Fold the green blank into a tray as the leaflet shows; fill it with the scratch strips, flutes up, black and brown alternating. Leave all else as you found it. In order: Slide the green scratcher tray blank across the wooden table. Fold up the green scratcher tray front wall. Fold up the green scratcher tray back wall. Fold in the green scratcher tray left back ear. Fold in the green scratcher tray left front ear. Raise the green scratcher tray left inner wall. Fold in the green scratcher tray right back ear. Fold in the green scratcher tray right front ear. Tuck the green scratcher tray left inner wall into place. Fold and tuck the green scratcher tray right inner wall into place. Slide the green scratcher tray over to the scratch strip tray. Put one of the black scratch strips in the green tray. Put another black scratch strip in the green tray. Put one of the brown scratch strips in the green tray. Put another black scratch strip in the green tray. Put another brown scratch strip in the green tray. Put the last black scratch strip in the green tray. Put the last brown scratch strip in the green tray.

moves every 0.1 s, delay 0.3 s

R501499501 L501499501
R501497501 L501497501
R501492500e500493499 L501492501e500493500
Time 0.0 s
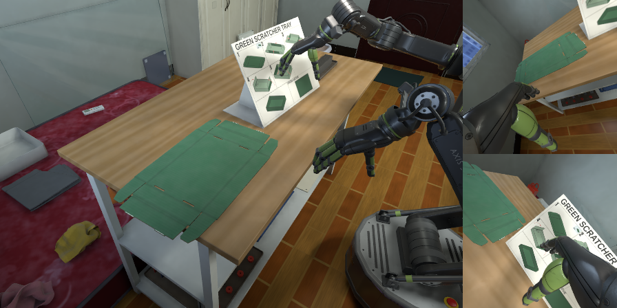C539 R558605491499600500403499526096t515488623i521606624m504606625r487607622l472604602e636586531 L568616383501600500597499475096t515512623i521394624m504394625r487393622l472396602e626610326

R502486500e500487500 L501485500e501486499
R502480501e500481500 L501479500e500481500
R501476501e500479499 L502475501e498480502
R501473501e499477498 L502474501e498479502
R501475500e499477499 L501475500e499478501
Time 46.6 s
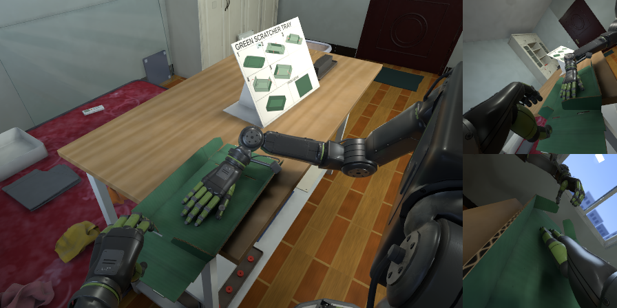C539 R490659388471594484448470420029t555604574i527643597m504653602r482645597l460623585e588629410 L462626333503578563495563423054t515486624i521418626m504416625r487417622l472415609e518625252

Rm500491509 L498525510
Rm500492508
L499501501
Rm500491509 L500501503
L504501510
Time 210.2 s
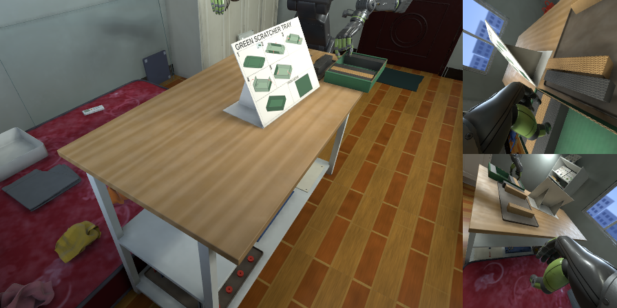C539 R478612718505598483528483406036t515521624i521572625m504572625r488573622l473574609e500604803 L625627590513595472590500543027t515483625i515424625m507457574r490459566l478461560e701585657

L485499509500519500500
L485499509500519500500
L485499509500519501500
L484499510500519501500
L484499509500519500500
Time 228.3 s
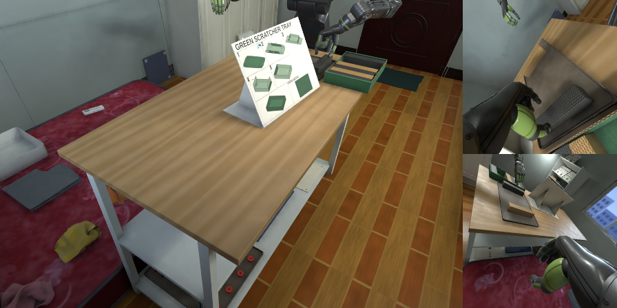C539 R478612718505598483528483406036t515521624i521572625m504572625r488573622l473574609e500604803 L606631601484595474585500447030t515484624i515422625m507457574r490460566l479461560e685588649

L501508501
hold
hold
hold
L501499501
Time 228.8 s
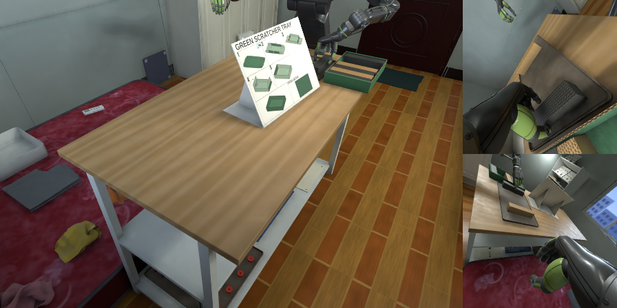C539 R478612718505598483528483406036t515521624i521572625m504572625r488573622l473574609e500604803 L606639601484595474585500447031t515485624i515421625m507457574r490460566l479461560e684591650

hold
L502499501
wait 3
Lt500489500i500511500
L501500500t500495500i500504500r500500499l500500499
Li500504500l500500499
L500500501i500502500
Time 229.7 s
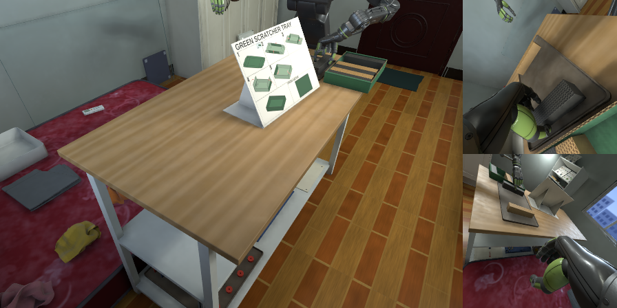C539 R478612718505598483528483406036t515521624i521572625m504572625r488573622l473574609e500604803 L607639601484595474585500447031t515485624i515421625m507457574r490460566l479461560e685592650

L500500501t501495500i501508499m500500499
Lt501489498i501513497m500500497r500500497l500499498
L501496501t501485498i502514497l501500497
L501489501t501486497m500500497r500500497l501499497
L501470500t501486497i502513497m500500497r500500497l501499498
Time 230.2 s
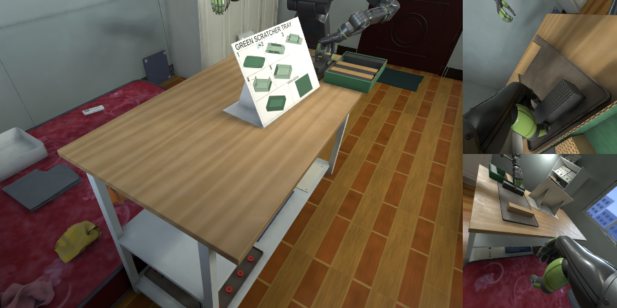C539 R478612718505598483528483406036t515521624i521572625m504572625r488573622l473574609e500604803 L606640601484595474585500447023t515480624i515428625m507457574r490460566l479461559e684592650

L503455501499498500500i501514497m500500497l501499498e507480495
L507461502499492500500m500500497r500500497l500500498
L512476502500486500500m500500497l500500498
L515489502501482500500m500500497r500499497l500500498
L516496502501481500500
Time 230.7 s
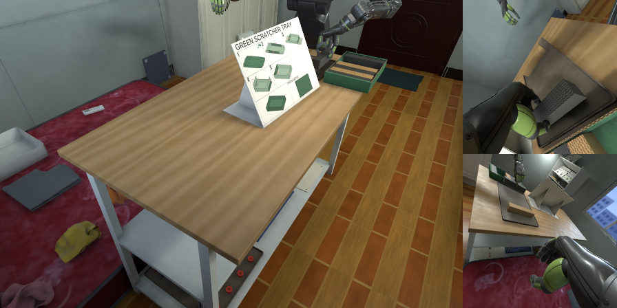C539 R478612717505598483528483406036t515521624i521572625m504572625r488573622l473574609e500604803 L607628601484595474585500448020t515478624i516430625m507457569r490460561l479460555e686587649

L515499502500481500500m500500497r500499498l500499498
L514499502500481500500
L515499503500482500500m500499498r500499498
L515499503500482500500
L515499502500481500500
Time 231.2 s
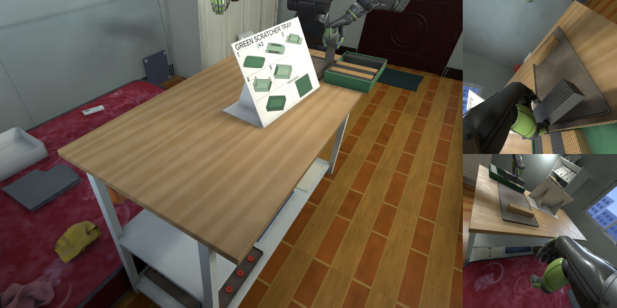C539 R478612718505598483528483406036t515521624i521572625m504572625r488573622l473574609e500604803 L614622602493595470597500478020t515478624i515430625m507457565r490459558l479459552e698582654

L515499502500481500500
L515499502500481500500
L515499502500481500500
L515499502500480500500
L515499502500480500500
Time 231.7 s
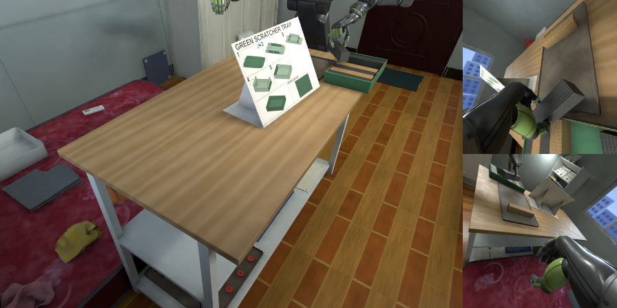C539 R478612718505598483528483406036t515521624i521572625m504572625r488573622l473574609e500604803 L622622604504595470599500513020t515478624i515430625m507456563r490458556l478459551e707578660

L515499501500481500500
L514499501500481500500
L515499502500481500500
L515499502500481500500
L515499501500481500500
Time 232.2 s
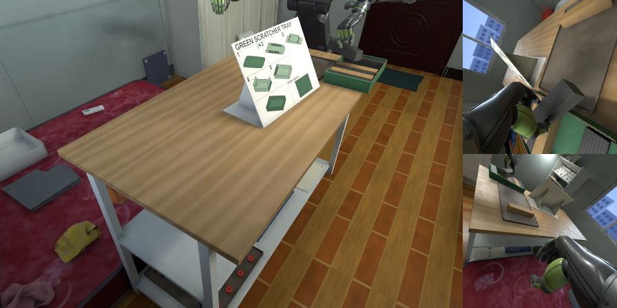C539 R478612718505598483528483406036t515521624i521572625m504572625r488573622l473574609e500604803 L631622605515595473588500547020t515478624i515430625m507456563r490458556l478459551e711575664

L516500500500481500500
L521502497500482500500
L525504492500485500500
L525505489500491500500
L521505488
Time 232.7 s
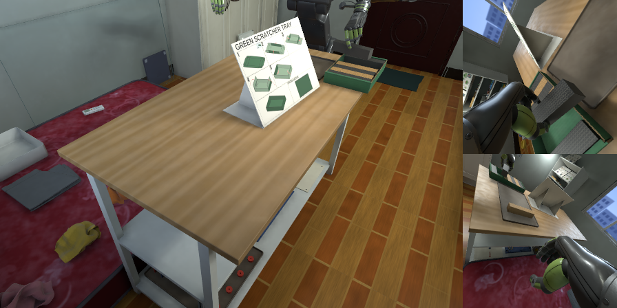C539 R478612718505598483528483406036t515521624i521572625m504572625r488573622l473574609e500604803 L639622606523595480566500575020t515478624i515430625m507456563r490458556l478459551e713574666

L513503492
Lt499487497m500499500r499499499
hold
hold
hold
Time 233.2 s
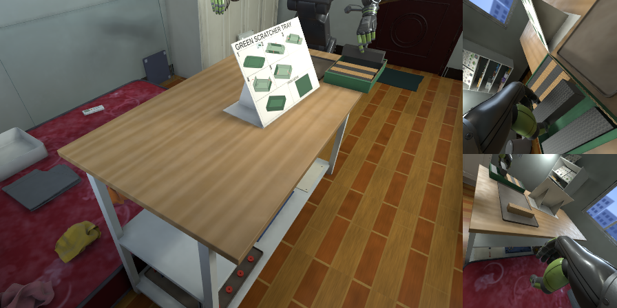C539 R478612718505598483528483406036t515521624i521572625m504572625r488573622l473574609e500604803 L651625601526595483554500584020t515478624i515430625m507456563r490458556l478459551e716572669

hold
L499500500t502486498
hold
hold
hold
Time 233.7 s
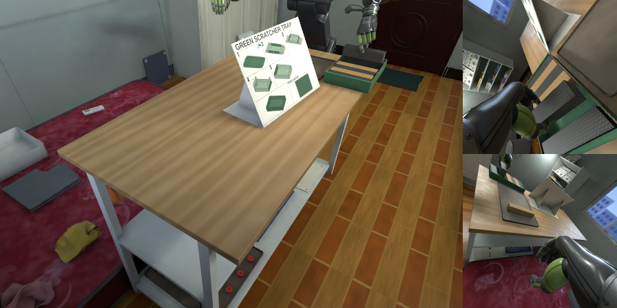C539 R478612718505598483528483406036t515521624i521572625m504572625r488573622l473574609e500604803 L651625601526595483554500584021t513478624i515430625m507455563r489457556l478459551e716572669

L497502498498498501500
L495505496497497503500
L496509497
L499512499499500501500
L500515500
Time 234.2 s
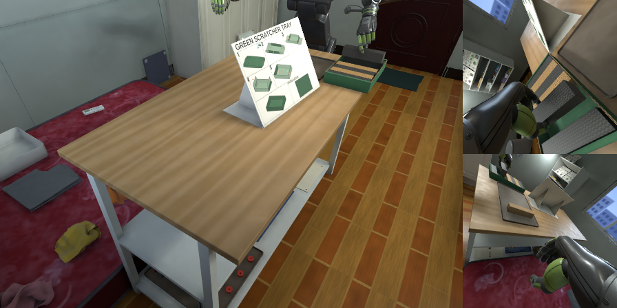C539 R478612718505598483528483406036t515521624i521572625m504572625r488573622l473574609e500604803 L650625600526595482553501585021t514478624i515430625m507455563r489457556l478459551e716572668

L501518500
L501520500
L500518499
L500514500e497503498
L500510500e498500498
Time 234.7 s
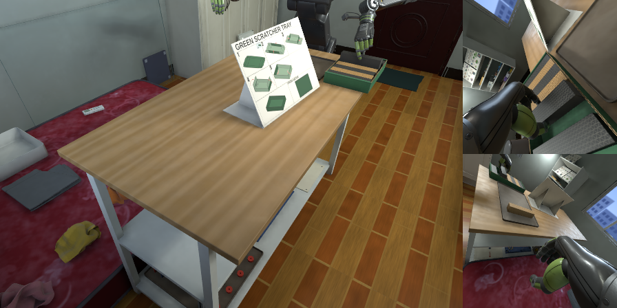C539 R478612718505598483528483406036t515521624i521572625m504572625r488573622l473574609e500604803 L649633599524595481552504585021t514478624i515430625m507455563r489457556l478459551e715575668

hold
hold
hold
hold
Lt501493499i501507499
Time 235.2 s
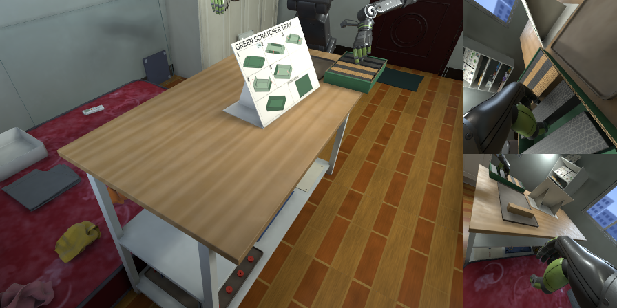C539 R478612718505598483528483406036t515521624i521572625m504572625r488573622l473574609e500604803 L649640599524595481552504585021t514478624i515430625m507455563r489457556l478459551e714577667

Lt500501500i500501500
Lt500502500i500498500
L501499500499500500500t500504500i500496500
L502497500495500503500t500504500i500496500
L503494500490500506500
L503493501487501508500m500501503r500501502l500501502
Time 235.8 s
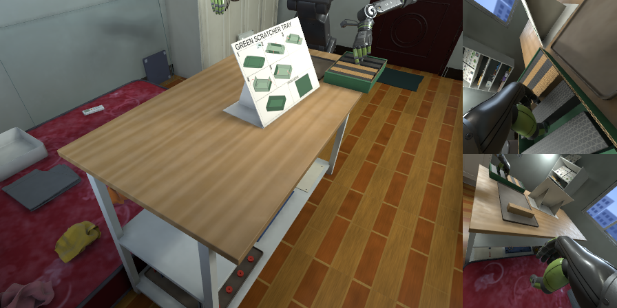C539 R478612718505598483528483406036t515521624i521572625m504572625r488573622l473574609e500604803 L649640599524595481552504585023t514480625i515428626m507455563r489457556l478459551e714577667

L502493501487501508500t501500500m500501506r500501503l501503503
L498496497490501506500r500502507l501502505
L495499492493500504500m499500506r500500505l501501503
L494501490495500504500m499500505r500501503l500500502
L494500490495500504500m500501504r500500502l500500502
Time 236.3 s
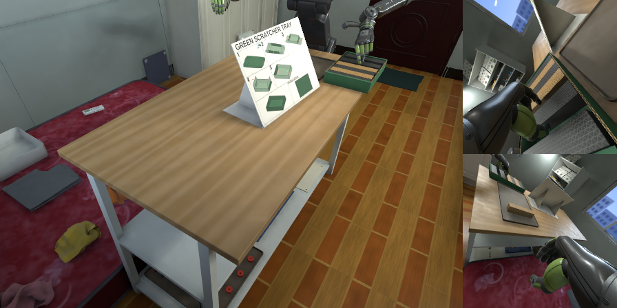C539 R478612718505598483528483406036t515521624i521572625m504572625r488573622l473574609e500604803 L650637599514592464552524582028t514483624i515424626m507456566r490458557l478460553e718573671

L495500492m500500502r500500502
L496499495m500500501r500500502
L498499497499500500500r500500502l501500502
L500499499
L501495501t501498500
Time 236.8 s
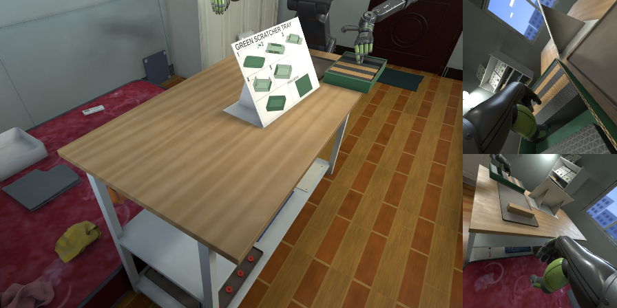C539 R478612718505598483528483406036t515521624i521572625m504572625r488573622l473574609e500604803 L647637594508589455550535579028t514484625i515424626m506457573r490459563l478461557e717576671

L502491503
L502489504
L502489503501500499500
L502488502507500496500m500500501
L502488503513500492500r500500501
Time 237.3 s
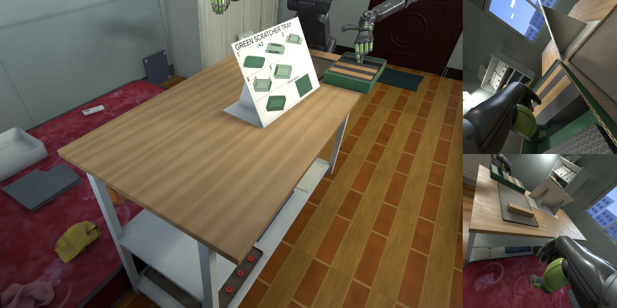C539 R478612718505598483528483406036t515521624i521572625m504572625r488573622l473574609e500604803 L647636594508589455550536579028t515483625i515424626m506456573r490459565l479461559e717575671

L501488503516500490500
L498488505516502490500
L488490510513507491500
L477493514510512493500
L467496517505515496500
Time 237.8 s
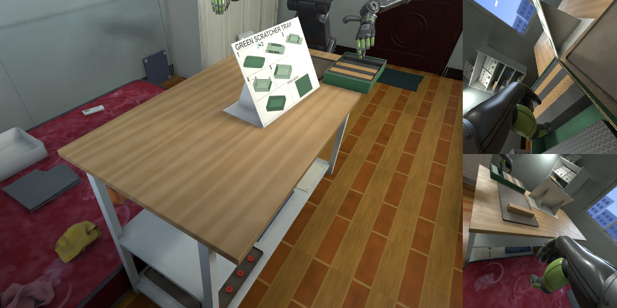C539 R478612718505598483528483406036t515521624i521572625m504572625r488573622l473574609e500604803 L648630595517594469552518583027t515482625i515424626m506456574r490459566l479461559e716573669

L462498518501517498500
L460500519500519499500
L460500519500519500500
L460500520500519501500
L460500520500519501500
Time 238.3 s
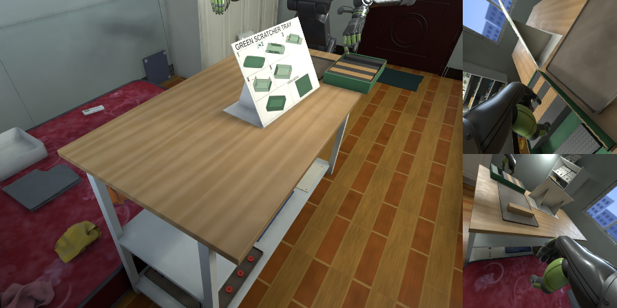C539 R478612718505598483528483406036t515521624i521572625m504572625r488573622l473574609e500604803 L634627603522595478571500571027t515482625i515424626m506456574r490459566l479461559e709578663

L460499519500519500500e479508487
L460499518500519500500
L460499519500519500500
L460500520500519501500
L460499519500518501500
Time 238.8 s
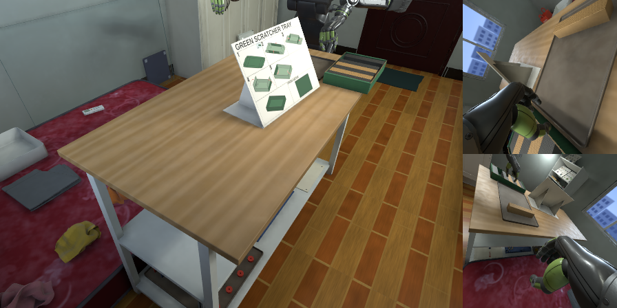C539 R478612718505598483528483406036t515521624i521572625m504572625r488573622l473574609e500604803 L611627613513595472591499541027t515482625i515424626m506456574r490459566l479461559e699584656

L461499519500518500500
L460499519500519500500
L460499519500519501500
L460499519500519501500
L461499519500519500500
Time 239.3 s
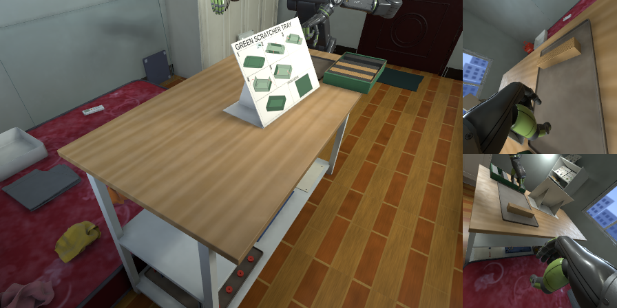C539 R478612718505598483528483406036t515521624i521572625m504572625r488573622l473574609e500604803 L588627622503595469600499506027t515482625i515424626m506456574r490459566l479461559e684589649

L461499519500519500500
L460500520501519501500
L459501520501518501500
L458503520500517501500
L466504517500512501500
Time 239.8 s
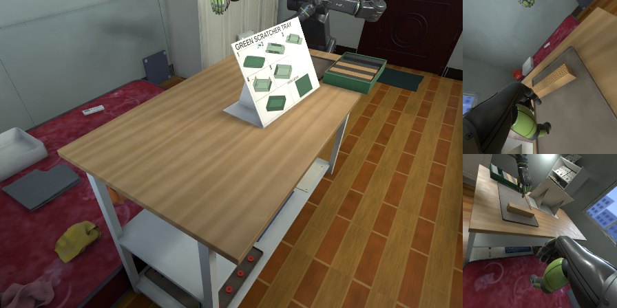C539 R478612718505598483528483406036t515521624i521572625m504572625r488573622l473574609e500604803 L565627632492595470596499470027t515482625i515424626m506456574r490459566l479461559e665591645

L475504513500507500500e474499503
L488502506e487498501
hold
L502499500500500501500
hold
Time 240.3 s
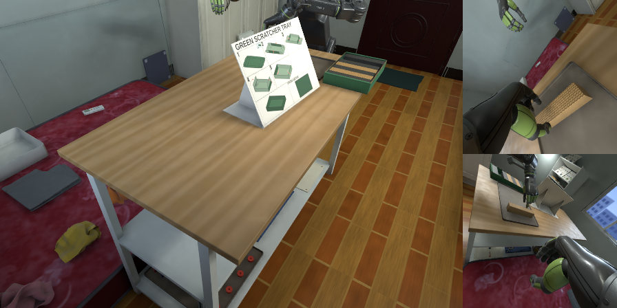C539 R478612718505598483528483406036t515521624i521572625m504572625r488573622l473574609e500604803 L544630641484595474585500447027t515482625i515424626m506456574r490459566l479461559e644592645

hold
L501499501
hold
L502499501
hold
L502499500
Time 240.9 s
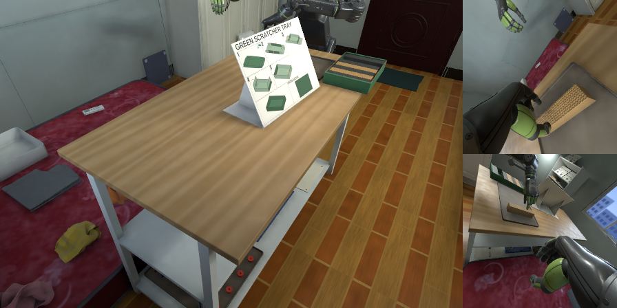C539 R478612718505598483528483406036t515521624i521572625m504572625r488573622l473574609e500604803 L543630641484595474584500446027t515482625i515424626m506456574r490459566l479461559e644592645

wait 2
L502508500t500503500i500497500
L503517500
L502518501t500503500
L501513501
L501509500
L501505500
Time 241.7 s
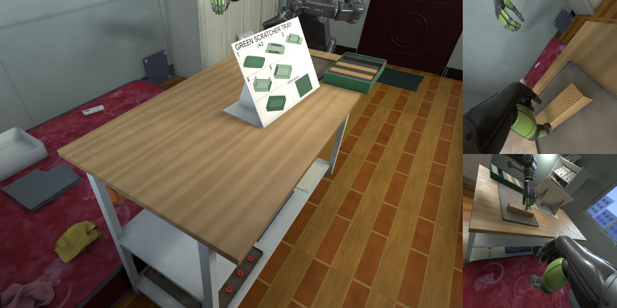C539 R478612718505598483528483406036t515521624i521572625m504572625r488573622l473574609e500604803 L544634641484595474584500446030t515484625i515422626m506456574r490459566l479461559e644594646

L501502501
hold
hold
L501499500
Lt500493500i500506500
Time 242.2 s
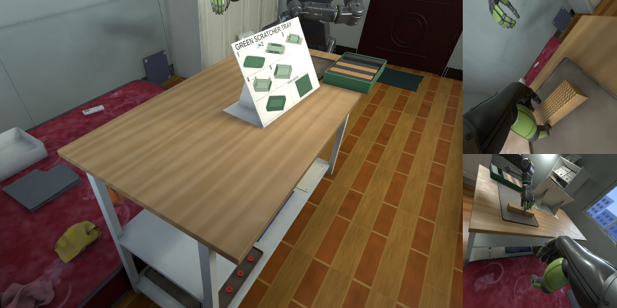C539 R478612718505598483528483406036t515521624i521572625m504572625r488573622l473574609e500604803 L544639641484595474584500446031t515485625i515421626m506456574r490459566l479461559e644596647

L501500500t500497500i500502500
Lt500492499i501507499m500500499r500500499l500500499
Lt500495500i500506500m500500501r500501500l500500501
L501500501t500496500i500505500
Lt500501500i500501500m500500501l500500501
Lt501494499i501505499m500500499r500500499l500500499
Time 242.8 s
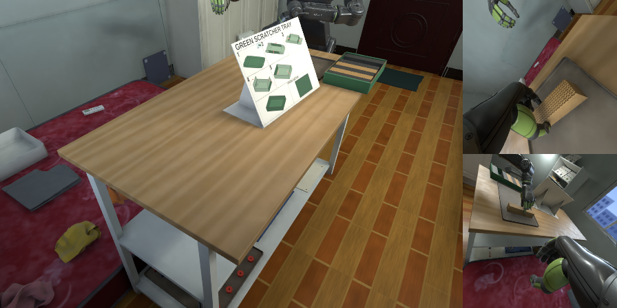C539 R478612718505598483528483406036t515521624i521572625m504572625r488573622l473574609e500604803 L544639641484595474584500446023t515480624i515426625m506456574r490459566l479461559e644597647

L501496500t501488498i501510498m500500497r500500497l501500497
L502489500t501485497i501512497
L502471500t501487497i501512497m500500497r500500497l501499497
L505457500500499500500t501486497i502514497m500500497r500500497l501499497
L516461497500493500500m500500497
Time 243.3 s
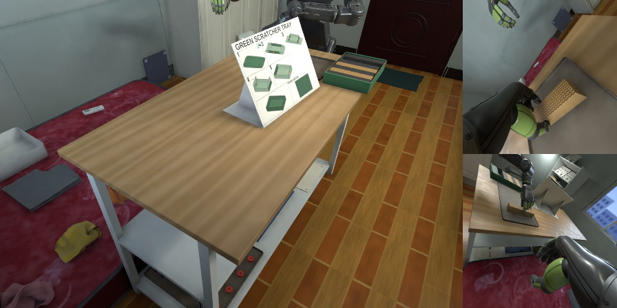C539 R478612718505598483528483406036t515521624i521572625m504572625r488573622l473574609e500604803 L544639641484595474584500446020t515478624i515428625m506456573r490460564l479461558e644597647

L530474494500487500500m500500497r500500497l500500498
L539487491500484500500i501514497m500500497r500499497l500500498
L542495490500483500500e540497499
L542499490500482500500m500500497r500499497l500499498e540496501
L541499491500482500500
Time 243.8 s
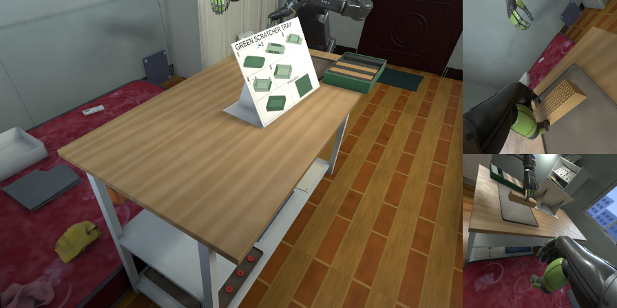C539 R478612718505598483528483406036t515521624i521572625m504572625r488573622l473574609e500604803 L553622639487595472591500458020t515477624i516429625m506456568r490460560l479460554e651590644

L542500491500482499500m500500497r500499498l500499498
L543500491500482499500
L543499490500482500500
L542499490500482500500m500499499r500498499l500499499
L542499490500482500500
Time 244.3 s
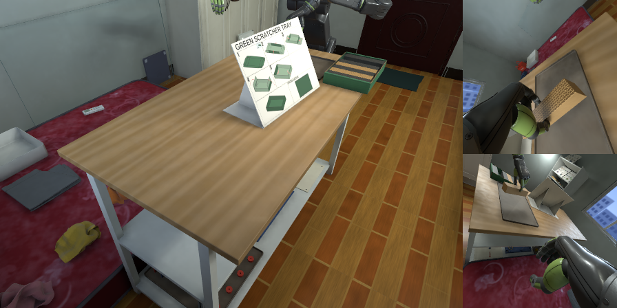C539 R478612718505598483528483406036t515521624i521572625m504572625r488573622l473574609e500604803 L576622635497595469600500490020t515477624i515429625m506456564r490459557l478459552e673589645

L542499491500482500500
L542499491500482500500
L542500491500483499500
L542499490500483499500
L542499490500482500500
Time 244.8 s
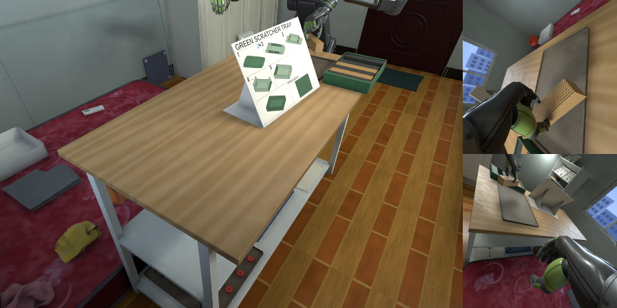C539 R478612718505598483528483406036t515521624i521572625m504572625r488573622l473574609e500604803 L599622630507595470597501524020t515477624i515429625m506455563r490457556l478458550e692586652

L542499490500482500500
L542500490500482499500
L542500490500482499500
L541499490500483500500
L541499490500483500500
